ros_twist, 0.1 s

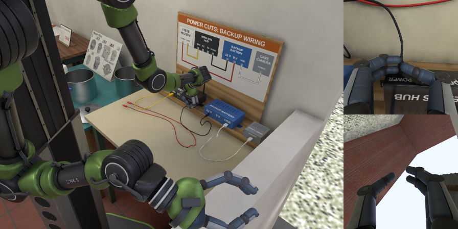R 532 -201 458, 93 35 -8, -26 81 53, 22, tips 0 -20 146, 12 19 147, -12 19 147. L 258 637 51, -3 -4 -100, -85 52 0, 1, tips 0 8 124, 12 -9 129, -12 -10 130. Base. Camera 458 -499 865, -20 77 -61, 96 27 2

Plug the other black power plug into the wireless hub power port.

right_twist: {linear: {x: 0.000, y: 0.000, z: 0.000}, angular: {x: 0.00, y: 0.00, z: 0.00}}
right_gripper: {position: 0.022}
right_thumb: {thumb_x: 0.000, thumb_y: 0.000, thumb_z: 0.000}
right_index: {index_x: 0.000, index_y: 0.000, index_z: 0.000}
right_middle: {middle_x: 0.000, middle_y: 0.000, middle_z: 0.000}
left_twist: {linear: {x: 0.000, y: 0.000, z: 0.000}, angular: {x: 0.00, y: 0.00, z: 0.00}}
left_gripper: {position: 0.000}
left_thumb: {thumb_x: 0.000, thumb_y: 0.095, thumb_z: 0.084}
left_index: {index_x: 0.000, index_y: -0.089, index_z: 0.060}
left_middle: {middle_x: 0.000, middle_y: -0.099, middle_z: 0.063}
cmd_vel: {linear: {x: 0.000, y: 0.000}, angular: {z: 0.00}}
